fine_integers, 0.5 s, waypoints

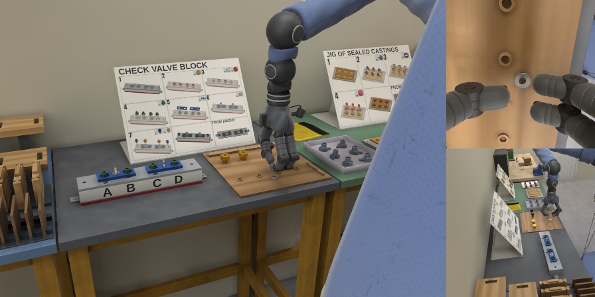R 545 -226 45, 1 0 -100, -92 39 -1, 20, tips 0 -22 159, 15 20 160, -15 21 160. Camera -52 579 520, 65 -65 -39, -71 -70 0
54540,-22621,4531,-17396,26116,-61,1988,0,-2175,15900,1517,2047,16042,-1517,2080,16026

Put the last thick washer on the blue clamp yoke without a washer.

54362,-22544,600,-17538,26111,-120,1961,0,-2137,15907,1517,2008,16029,-1517,2091,16018
